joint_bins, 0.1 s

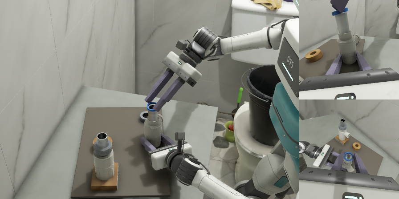R joints 62 23 -52 114 -137 88 34, 544 -8 181, 61 37 -70, 55 -83 4, 37. L joints 40 38 -61 93 -75 24 -56, 543 -8 27, 39 -87 -31, -91 -41 0, 54. Torso joints 346. Base. Camera 558 913 852, 0 -81 -58, -100 -1 2

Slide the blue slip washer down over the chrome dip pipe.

137 120 127 113 138 139 124 55 128 128 128 128 128 128 128 87 128 128 128 128
